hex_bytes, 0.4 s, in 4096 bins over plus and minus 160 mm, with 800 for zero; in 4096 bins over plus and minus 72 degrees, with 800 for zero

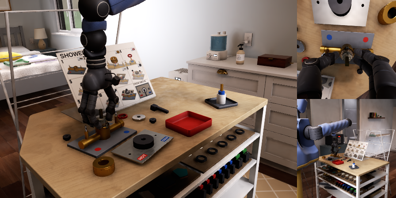R -169 343 787, 0 100 0, -58 0 -82, 41, tips 0 -33 177, 15 31 178, -15 31 178. Camera 420, -1 33 94, 100 4 0

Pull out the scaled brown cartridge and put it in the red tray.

800800800800800800E1E8008367F78007D87F68007E6801
